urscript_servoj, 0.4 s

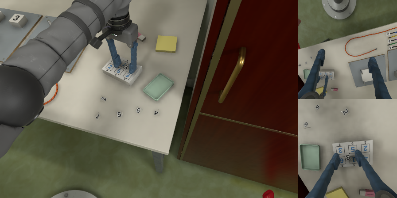R joints 73 -7 52 25 90 118 140, 695 -259 48, -12 3 -99, 21 98 0, 44. L joints 92 15 -81 94 135 -123 96, 492 -12 237, 0 0 -100, 44 90 0, 124. Camera 314 -488 582, 45 19 -87, 27 -96 -7
servoj([1.2681, -0.1287, 0.8996, 0.4381, 1.5711, 2.0510, 2.4478]) # right
rq_move(164) # right
servoj([1.5977, 0.2604, -1.4106, 1.6449, 2.3573, -2.1541, 1.6807]) # left
rq_move(0) # left

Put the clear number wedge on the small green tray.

servoj([1.2683, -0.1217, 0.9050, 0.4168, 1.5840, 2.0249, 2.4618]) # right
